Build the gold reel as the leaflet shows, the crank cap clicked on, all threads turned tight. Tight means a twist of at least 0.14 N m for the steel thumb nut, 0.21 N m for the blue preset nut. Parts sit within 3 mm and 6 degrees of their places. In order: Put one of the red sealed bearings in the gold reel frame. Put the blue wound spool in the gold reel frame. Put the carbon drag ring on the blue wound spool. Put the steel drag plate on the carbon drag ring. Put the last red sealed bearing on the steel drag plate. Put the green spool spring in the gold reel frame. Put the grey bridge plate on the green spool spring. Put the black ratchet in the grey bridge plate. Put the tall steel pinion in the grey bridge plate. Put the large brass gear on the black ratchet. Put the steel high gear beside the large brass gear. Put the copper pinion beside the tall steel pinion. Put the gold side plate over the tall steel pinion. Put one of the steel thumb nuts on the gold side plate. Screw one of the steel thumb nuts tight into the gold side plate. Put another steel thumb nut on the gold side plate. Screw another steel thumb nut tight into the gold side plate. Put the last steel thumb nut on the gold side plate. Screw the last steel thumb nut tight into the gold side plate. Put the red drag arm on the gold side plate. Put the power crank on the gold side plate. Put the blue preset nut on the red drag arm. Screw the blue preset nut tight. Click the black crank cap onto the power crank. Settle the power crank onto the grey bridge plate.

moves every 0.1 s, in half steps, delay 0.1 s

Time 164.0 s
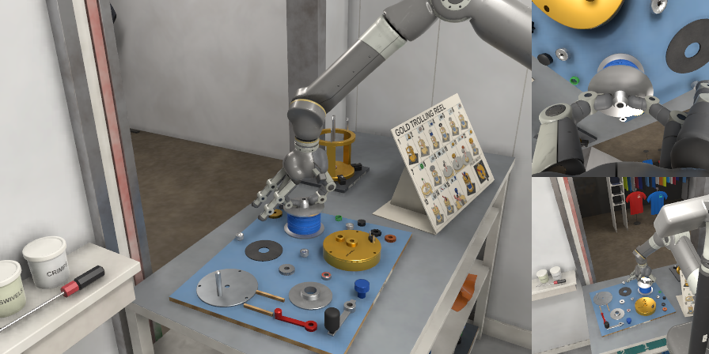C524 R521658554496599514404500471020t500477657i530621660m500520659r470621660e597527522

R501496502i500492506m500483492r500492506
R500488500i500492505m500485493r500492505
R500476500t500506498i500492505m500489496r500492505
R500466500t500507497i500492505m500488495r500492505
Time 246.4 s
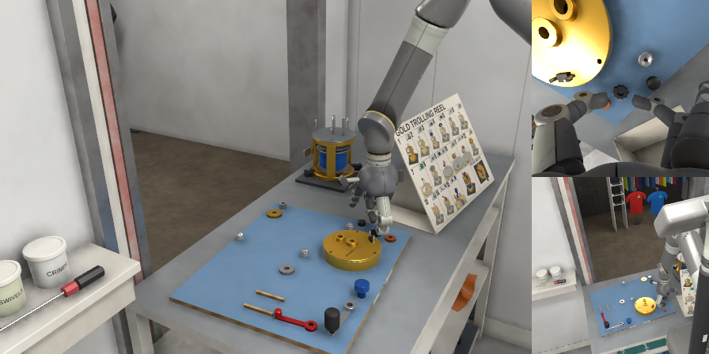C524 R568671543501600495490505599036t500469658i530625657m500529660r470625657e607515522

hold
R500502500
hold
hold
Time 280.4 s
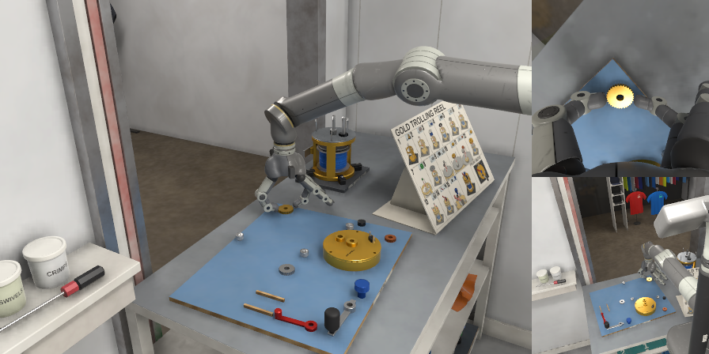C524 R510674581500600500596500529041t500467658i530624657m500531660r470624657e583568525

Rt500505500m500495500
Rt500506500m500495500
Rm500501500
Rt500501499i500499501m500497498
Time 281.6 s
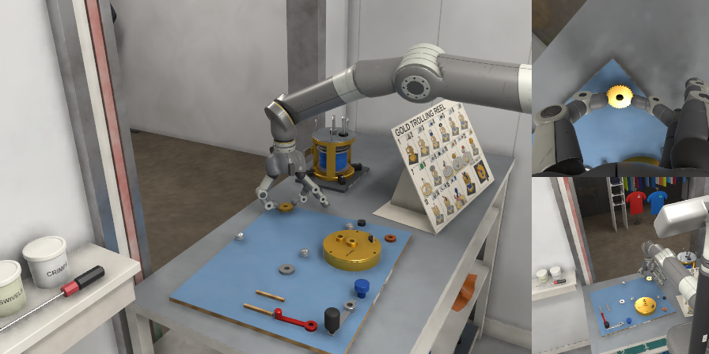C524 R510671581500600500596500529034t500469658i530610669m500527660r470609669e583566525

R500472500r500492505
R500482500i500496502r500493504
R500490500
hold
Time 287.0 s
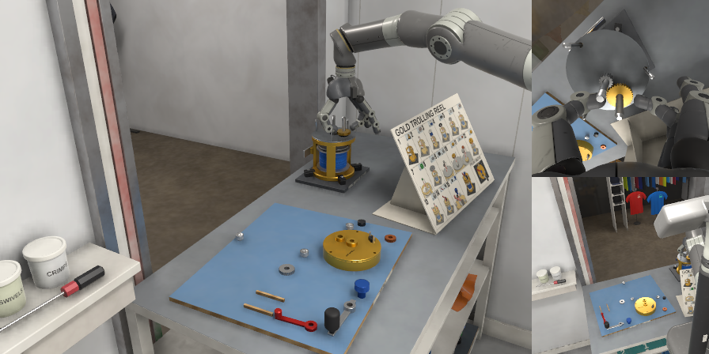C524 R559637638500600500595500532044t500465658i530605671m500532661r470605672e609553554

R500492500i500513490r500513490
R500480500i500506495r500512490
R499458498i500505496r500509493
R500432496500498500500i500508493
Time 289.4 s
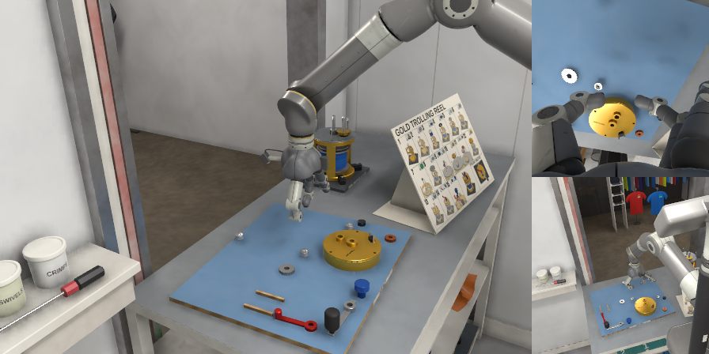C524 R518653532500600500532500595045t500465658i530625657m500533660r470621660e591525501

R457534395498474501500
R461530407498476501500
R471526427500482500500
R482526455501490502500
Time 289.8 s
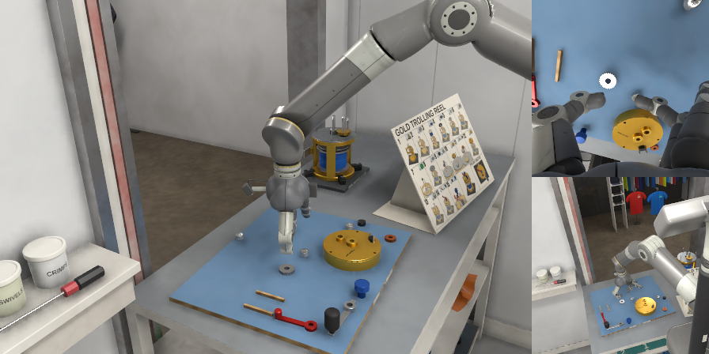C524 R509660510501600500514500599045t500465658i530625657m500533660r470621660e586531491

R493522481499496503500
R498512497
hold
R500498500
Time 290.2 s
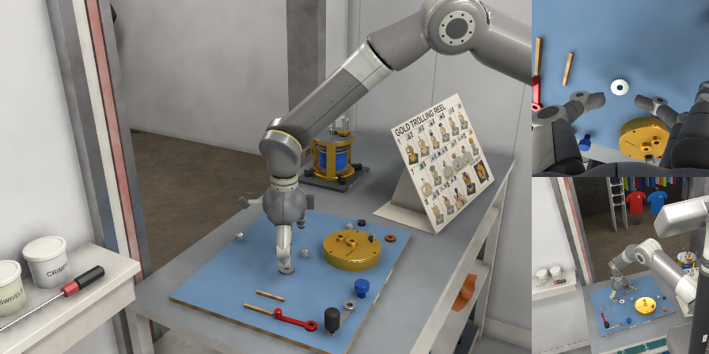C524 R508664506500600500510500599045t500465658i530625657m500533660r470621660e584534489

hold
hold
R501510502
R503524501
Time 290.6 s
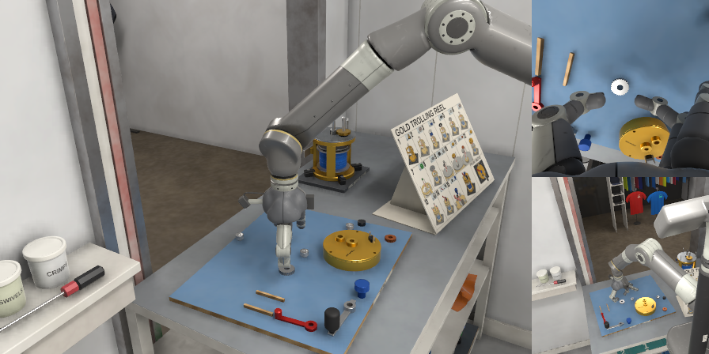C524 R508664506500600500511500599045t500465658i530625657m500533660r470621660e584534489

R502536499
R500538500
R500534500
R500522500500500500500
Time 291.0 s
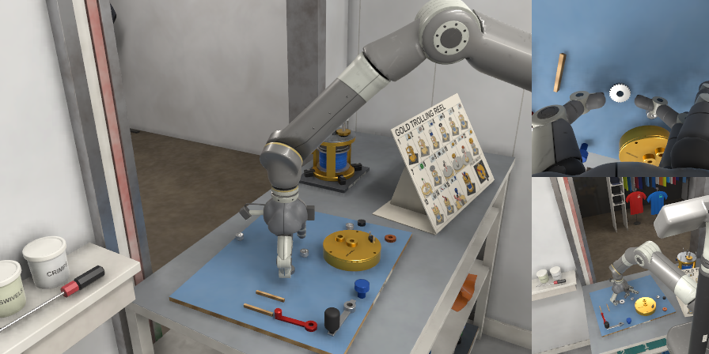C524 R508672505500600500511500599045t500465658i530625657m500533660r470621660e582538489

R500512500
hold
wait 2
Rt500503500m500495500r500503497
hold
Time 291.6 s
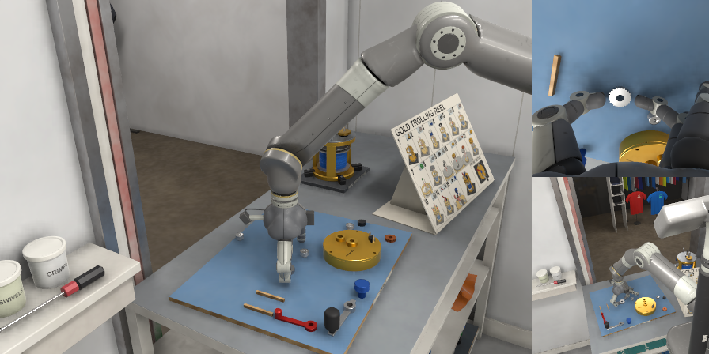C524 R508674505500600500511500599045t500465658i530625657m500533660r470621660e581540489

Rt500504500m500495500
Rt500506500m500495500r500504496
Rm500495500
Rm500495500
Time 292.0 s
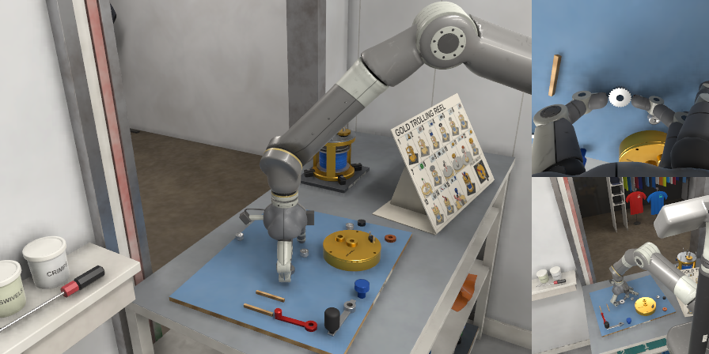C524 R508674505500600500511500599035t500469658i530625657m500527660r470620661e581540489

Rt500503499m500495500
Rt500500499m500499500
Ri500498501m500498499r500504496
Rt500502498i500495504m500495497r500501499
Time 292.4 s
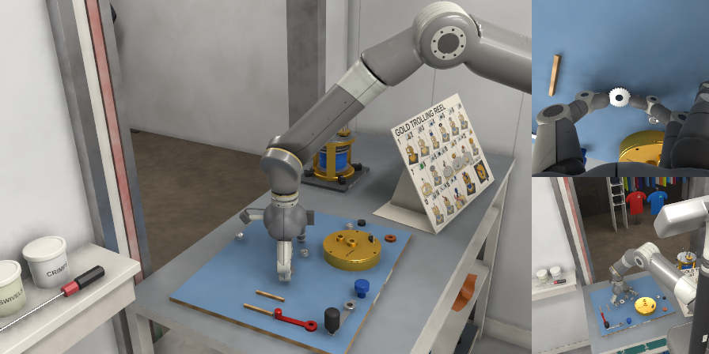C524 R508674505500600500511500599028t500471658i530625657m500523660r470620661e581540489

Rt500504498i500493506m500493497r500497503
Ri500492506r500494505
R501496502t500506498i500492506m500492497r500493505
R501490502i500492506r500493505
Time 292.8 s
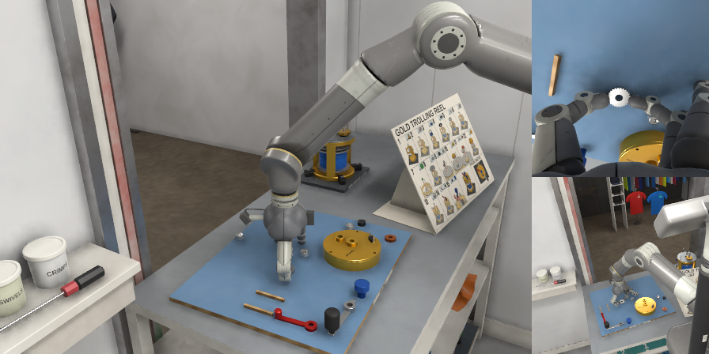C524 R508674505500600500511500599028t500471658i530618662m500523660r470616664e581540489

R500482500i500492505
R500474500i500492505r500495503
R500472500i500492505r500495503
R500474500i500492505r500495503
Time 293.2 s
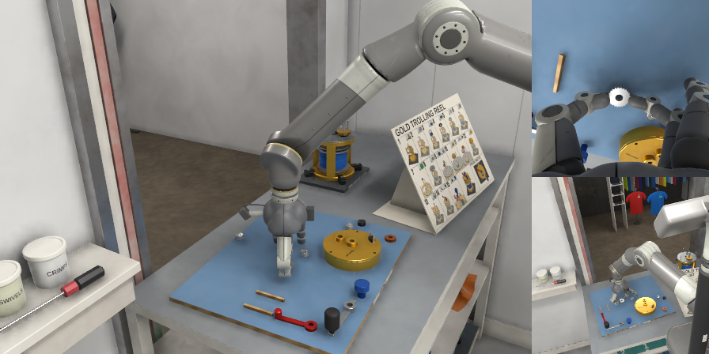C524 R508671506500600500511500599028t500471658i530608669m500523660r470609669e582538489

R500480500i500492504r500495503
Ri500493504
Ri500494503
hold
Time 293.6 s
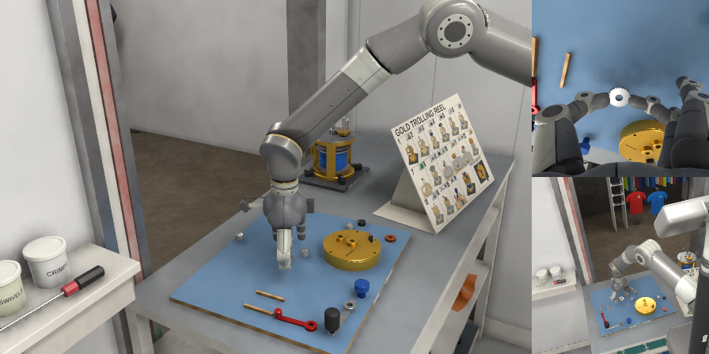C524 R508667505500600500511500599028t500471658i530598675m500523660r470603673e583535489

hold
R500486500
R502470503
R513446518
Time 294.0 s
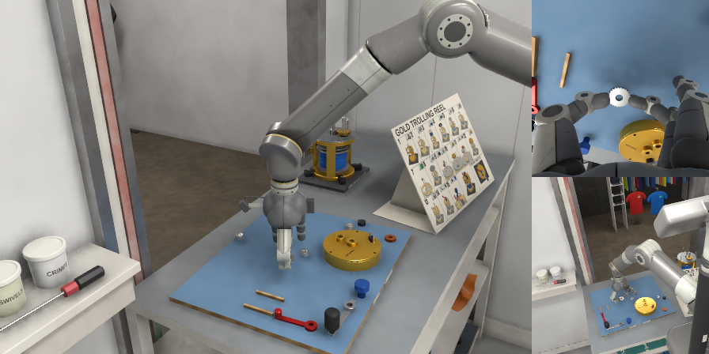C524 R508666506500600500511500599028t500471658i530595676m500523660r470602673e583535489

R524432537
R539434563
R554444584499498498500
R562448596
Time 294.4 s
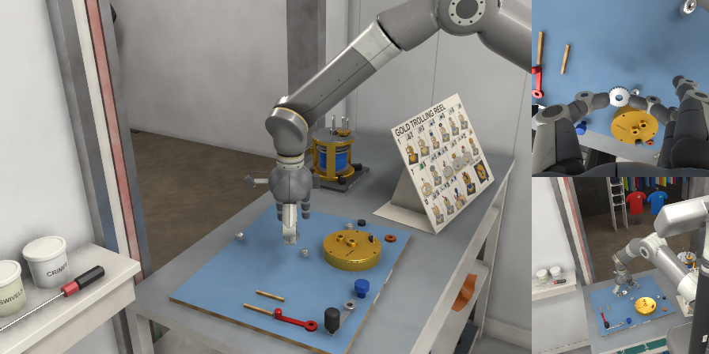C524 R513653514499600500511500599028t500471658i530595676m500523660r470602673e589525492

R561448599
R560450597
R560452597
R557452601502498499500
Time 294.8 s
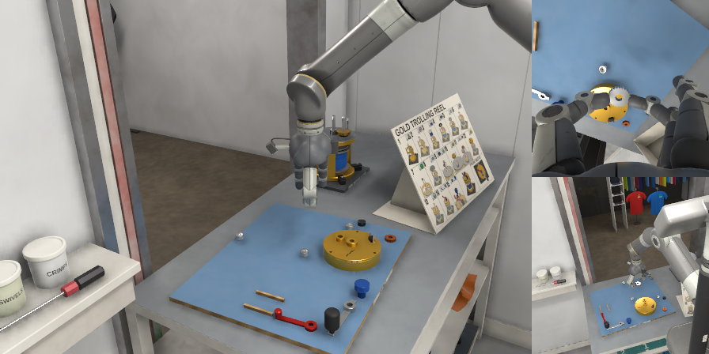C524 R526641535500600500510500600028t500471658i530595676m500523660r470602673e599515502

R557454604
R552456604
R549460606499500498500
R544460609
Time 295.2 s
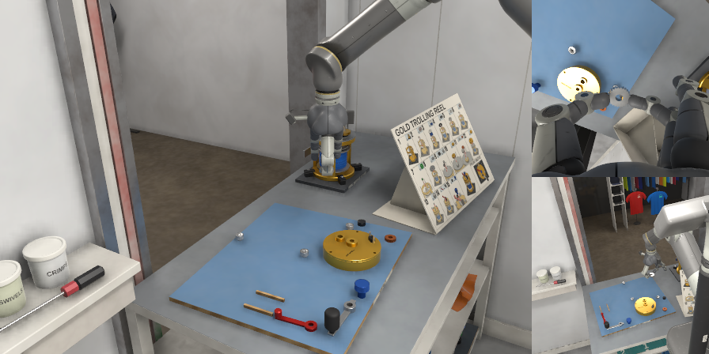C524 R538631558500600500509500600028t500471658i530595676m500523660r470602673e607510511

R542464610500498500500
R538466612
R536468616
R533470618
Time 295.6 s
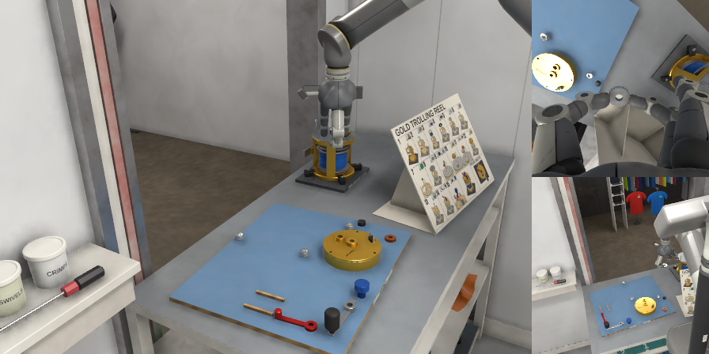C524 R546623583500600500507500600028t500471658i530595676m500523660r470602673e611511521

R530472617
R528474618500498500500
R527474616
R524478607
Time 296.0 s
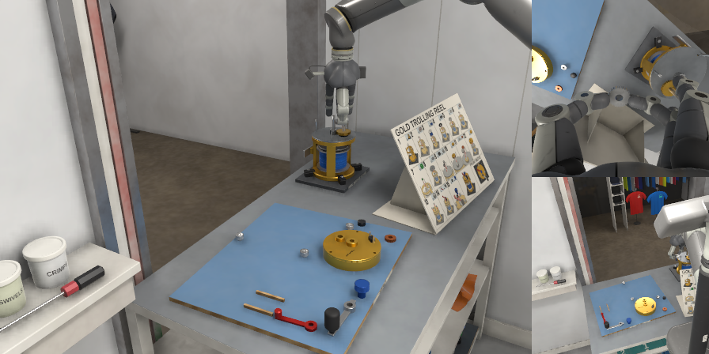C524 R553617609500600499507501600028t500471658i530595676m500523660r470602673e612520535

R521480594
R518492585
R515518577
R511536558
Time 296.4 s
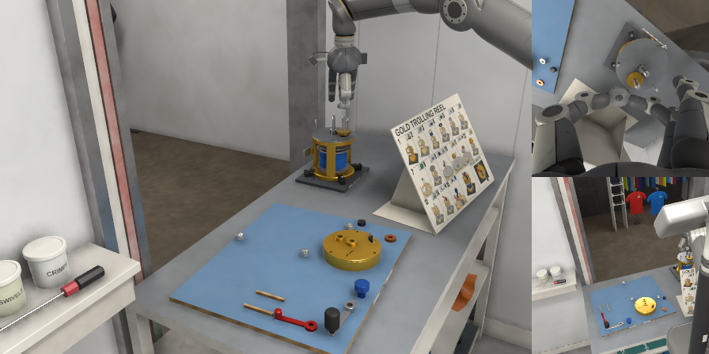C524 R557613630500600499507501600028t500471658i530595676m500523660r470602673e613537550

R506538529
R500524507
R497508499
R500502500502498499500
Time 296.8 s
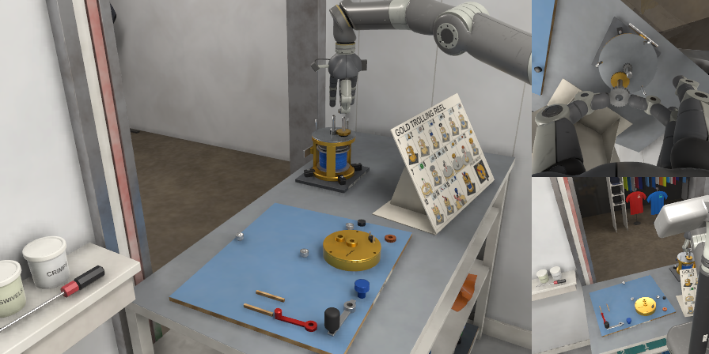C524 R559620638500600499507501600028t500471658i530595676m500523660r470602673e614549557

hold
R500498500
hold
hold
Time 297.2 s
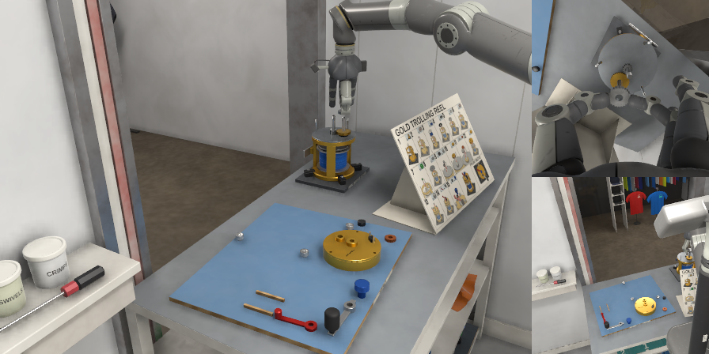C524 R559620638500600500506500600028t500471658i530595676m500523660r470602673e613549556

R499508498
R497514499
R497516499
R500518500
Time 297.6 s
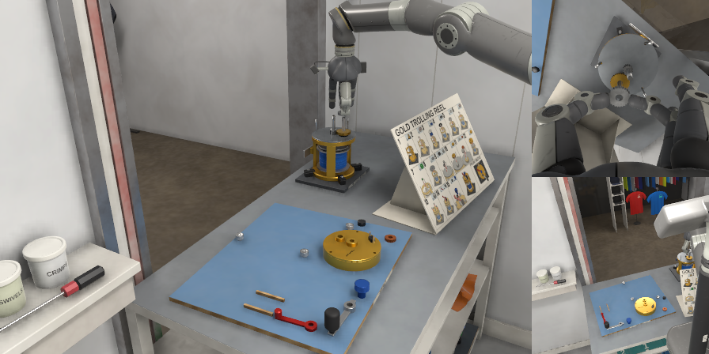C524 R558622638501600500506500600028t500471658i530595676m500523660r470602673e613549556

R500524500
R500530500
R499540498
R499544498501502502500
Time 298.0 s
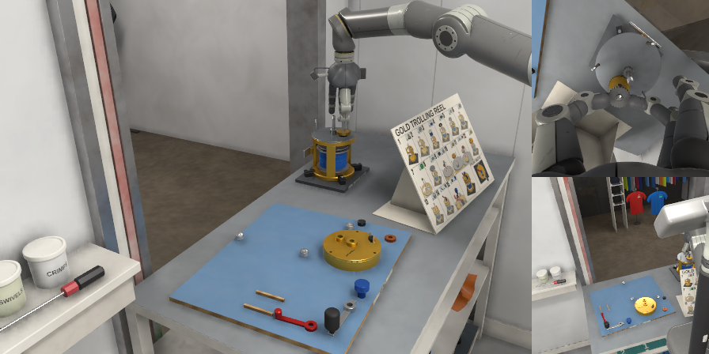C524 R559627638501600500506500600028t500472658i530595676m500523660r470602673e613550556

R500534500
R500520500500500500500
hold
hold
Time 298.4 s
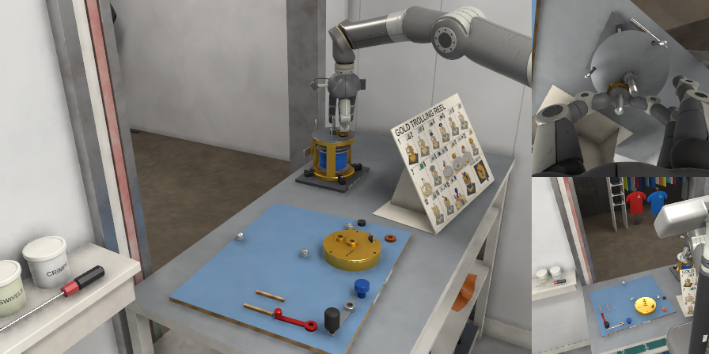C524 R558635638500600500506500600028t500472658i530595676m500523660r470602673e612552557

hold
hold
R500500500t500502499m500495498
Rt500499500m500499500
Rt500498500m500502500
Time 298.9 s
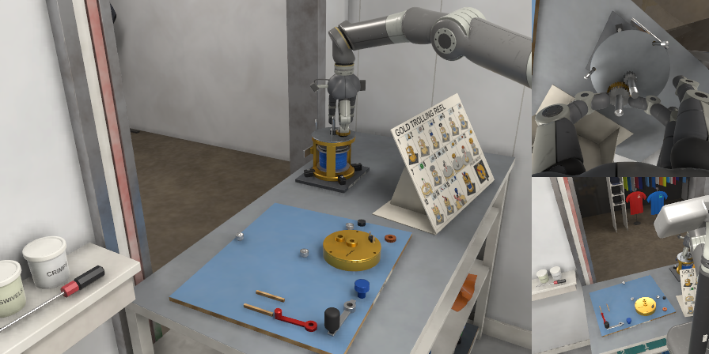C524 R558635638500600500506500600028t500472658i530595676m500523660r470602673e612552557

Rt500497500m500503500
Rt500496500i500505497m500507500r500504498
Rt500498500i500517491m500505500r500513492
Ri500520488r500512492
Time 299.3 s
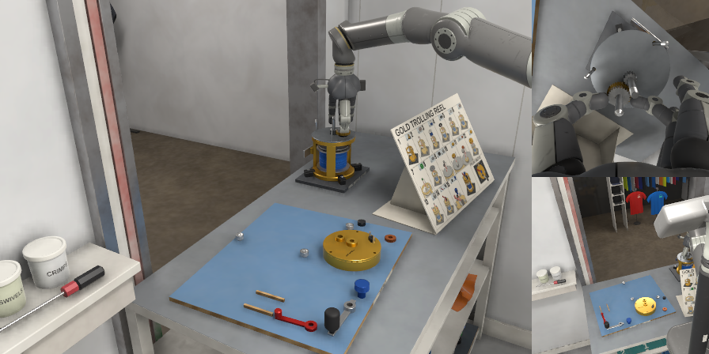C524 R558635638500600500506500600035t500469658i530598675m500527660r470605672e612552557

Ri500516490r500509494
R500494500i500513490r500508494
R500482500i500510492r500507494
R501460497500502500500i500507494r500505496
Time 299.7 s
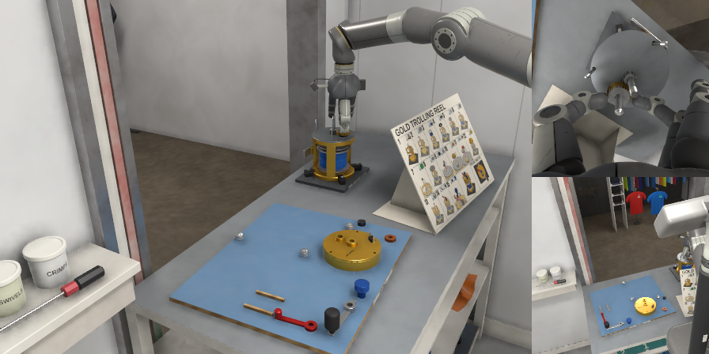C524 R558634638500600500506500600037t500468658i530619662m500529660r470617664e612552557

R504436491500506500500r500505496
R509432476500512500500r500505496
R514446457501522502500i500501499r500505496
R517458443499530503500
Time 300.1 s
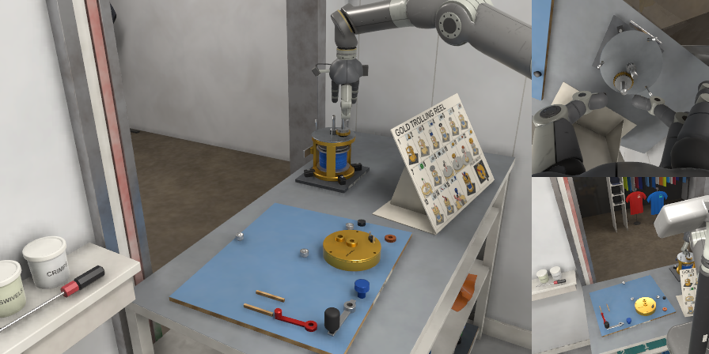C524 R560622635500600500513500599037t500468658i530624657m500529660r470622659e613543554

R522458438498534501500
R524452427500540500500r500502498e522404436
R527446412501548502500e528396421
R526444399501556502500
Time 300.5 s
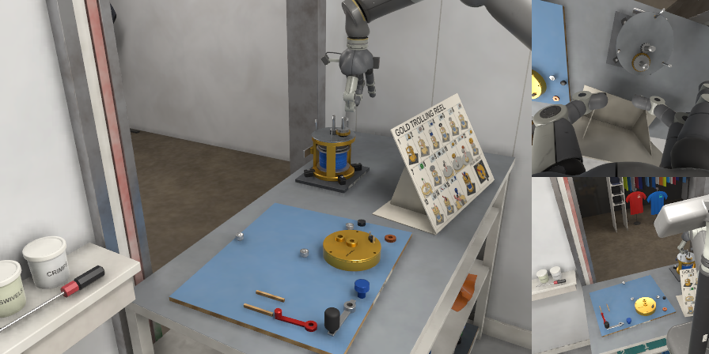C524 R565612620498600501541500591037t500468658i530625657m500529660r470623659e617520541

R522450392501560502500
R515462389501564502500
R511468384501568502500
R507476387503568501500
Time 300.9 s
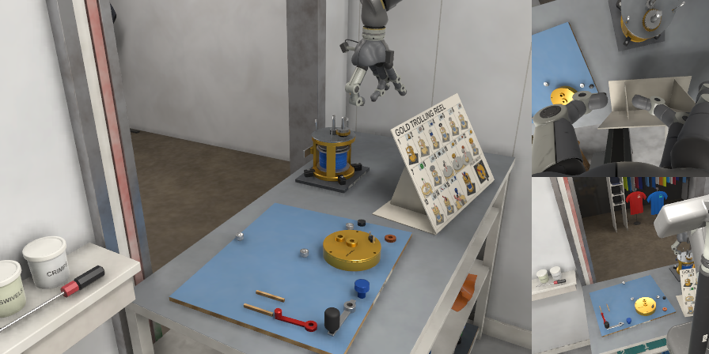C524 R570602596496600505579500562037t500468658i530625657m500529660r470623659e624500519

R504486389502566499500
R500504391502564499500
R500524393502560499500
R499548401502550499500
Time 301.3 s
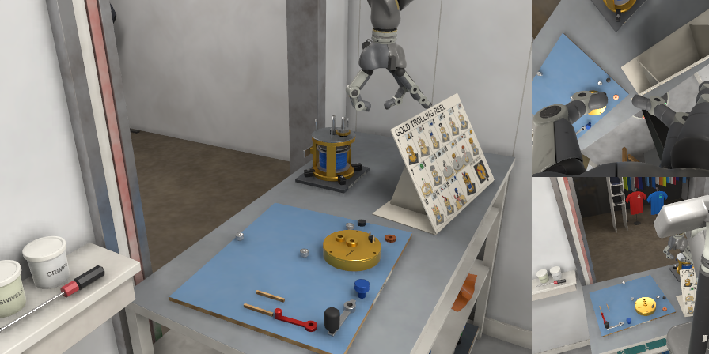C524 R571601571498600508599501516037t500468658i530625657m500529660r470623659e632491501

R499568417502540499500
R500582430501532497500
R502588441501522497500
R502590448500516500500
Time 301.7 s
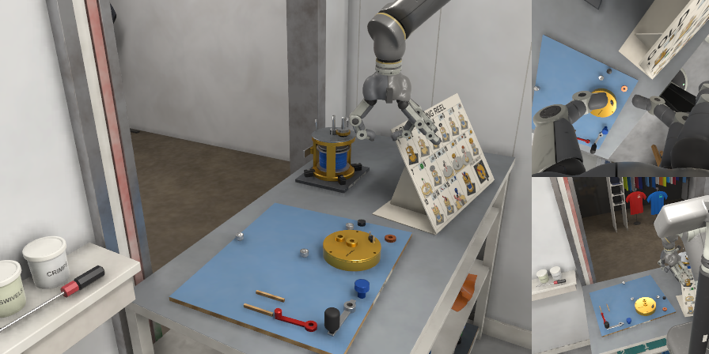C524 R572616554502599510599500487037t500468658i530625657m500529660r470623659e631490493

R503592454500512500500
R505592462500508500500
R503592466501506502500
R502590468501504502500
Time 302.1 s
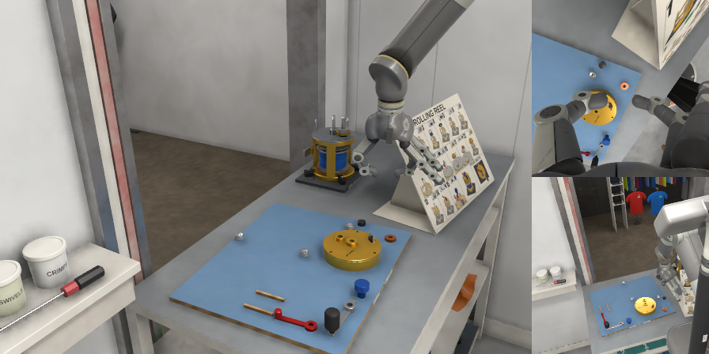C524 R573637544503599510598499478037t500468658i530625657m500529660r470623659e621495491

R503590470500502500500
R504588475
R506580478e458538523
R504560484
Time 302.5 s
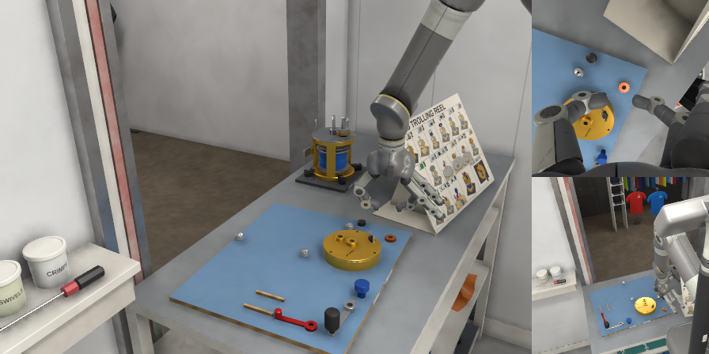C524 R574657538503599510597499477037t500468658i530625657m500529660r470623659e608503492

R501538490
R501518495
hold
hold
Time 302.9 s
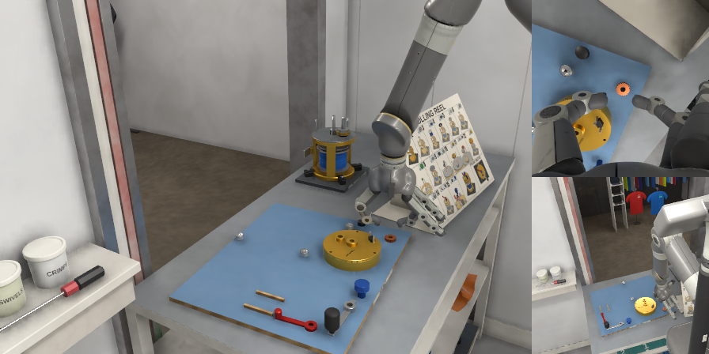C524 R574665536503599510597500477037t500468658i530625657m500529660r470623659e603508494

hold
R502510499t500502500m500499500r500502498
R506522499r500503497
R506532499
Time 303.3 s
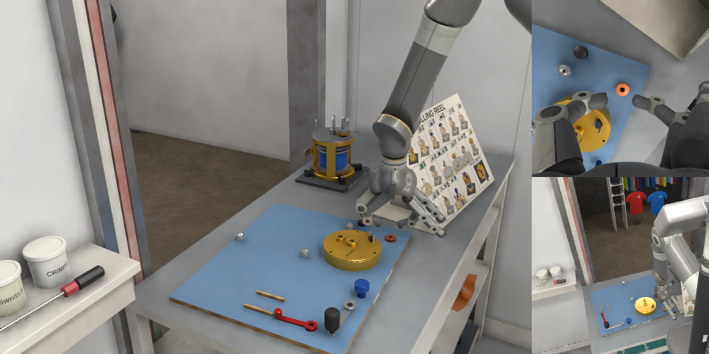C524 R574666536503599510597500477036t500469658i530625657m500529660r470622659e603509495

R506538499
R502534499
R500524500
hold
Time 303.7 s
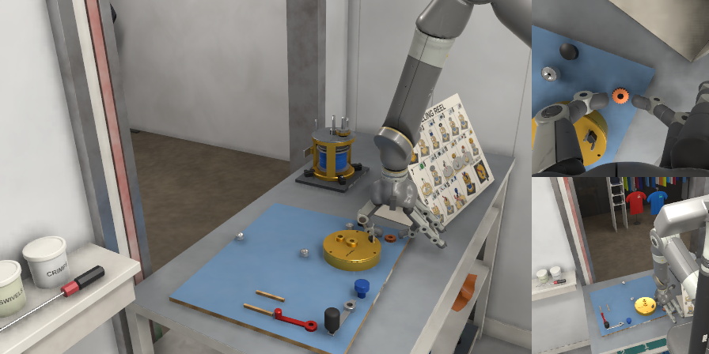C524 R575673536503599510597500477035t500470658i530625657m500528660r470622659e599514498

R502502499
hold
hold
Rt500503500m500496500r500502498
Rt500504500m500495500
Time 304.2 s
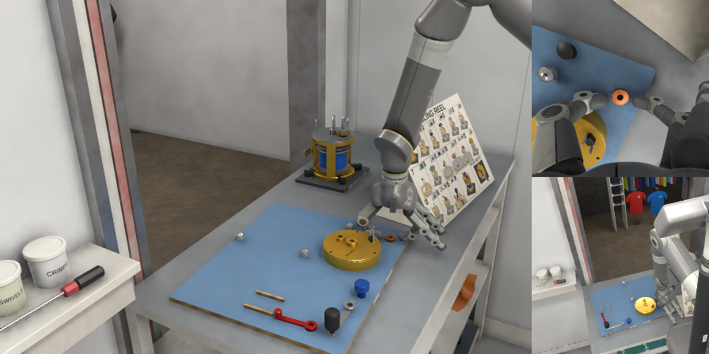C524 R575674535503599510597500477035t500470658i530625657m500528660r470622659e598515498

Rt500504500m500495500
Rt500504500m500495500r500503497
Rm500495500
Rt500503500m500495500
